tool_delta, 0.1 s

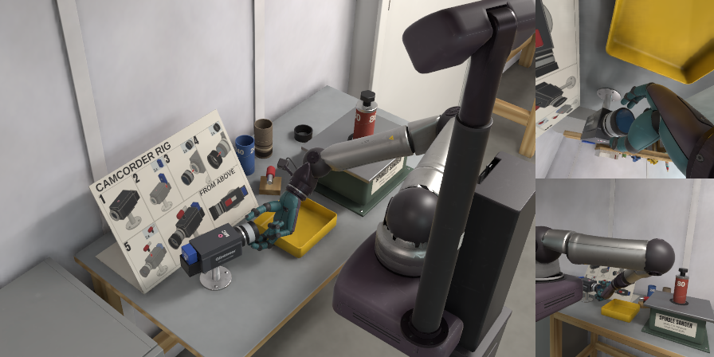R -32 1193 1222, -81 -1 -59, 12 98 -17, 64, tips 15 6 125, 24 85 126, 6 86 126, -10 40 61, -22 40 55. Camera 1298, 0 64 77, 100 0 0

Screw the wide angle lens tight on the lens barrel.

R500500485500500500498t500501500i500500500m500499500r500500501l501499504
